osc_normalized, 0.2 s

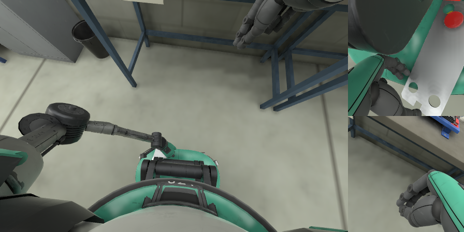R 472 -124 851, -6 19 -98, 98 -17 -9, 0, tips 15 44 123, 24 51 126, 5 51 125, -10 42 60, -22 41 55. L 229 85 287, 25 18 -95, 66 69 30, 66, tips 15 -6 125, 24 -86 126, 6 -87 125, -10 -40 66, -21 -39 59. Base. Head 5 52. Camera 221 6 1065, 28 5 -96, 8 -100 -3

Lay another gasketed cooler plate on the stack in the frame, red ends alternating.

[0.000, 0.000, 0.000, 0.000, 0.000, 0.000, 1.00, 0.000, 0.000, 0.000, 0.000, 0.000, 0.000, 0.000, 0.000, 0.000, 0.000, 0.000, 0.000, 0.000, 0.000, 0.000, 0.004, 0.005, 0.002, 0.000, 0.000, 0.000, -0.38, 0.000, 0.000, 0.000, -0.001, -0.007, 0.000, 0.000, 0.000, 0.000, 0.000, 0.000, 0.000, 0.000, 0.000, 0.000, 0.000, 0.000, 0.000, 0.000, 0.000]
